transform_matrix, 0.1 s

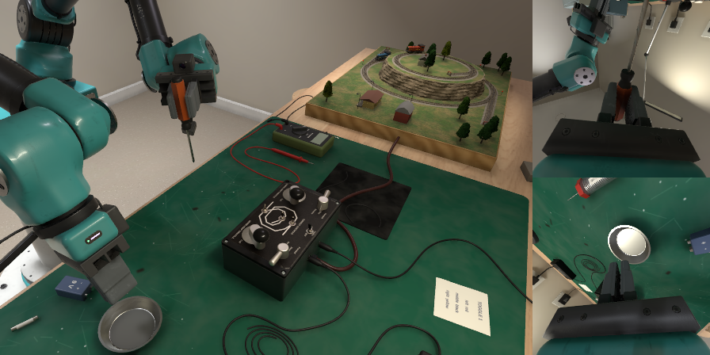R 907 -329 79, 44 3 -90, -89 16 -43, 4. L 831 -94 216, 53 -85 -4, 85 52 9, 17. Camera 1196 -489 465, -37 71 -60, 87 49 4
right matrix: -0.128 -0.887 0.443 0.907 -0.987 0.157 0.028 -0.329 -0.094 -0.434 -0.896 0.079; gripper: 0.004
left matrix: 0.055 0.847 0.529 0.831 0.080 0.525 -0.848 -0.094 -0.995 0.089 -0.039 0.216; gripper: 0.017

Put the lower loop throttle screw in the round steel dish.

right matrix: -0.136 -0.882 0.451 0.921 -0.991 0.123 -0.059 -0.334 -0.004 -0.454 -0.891 0.055; gripper: 0.000
left matrix: 0.055 0.847 0.529 0.831 0.080 0.524 -0.848 -0.094 -0.995 0.089 -0.039 0.198; gripper: 0.000
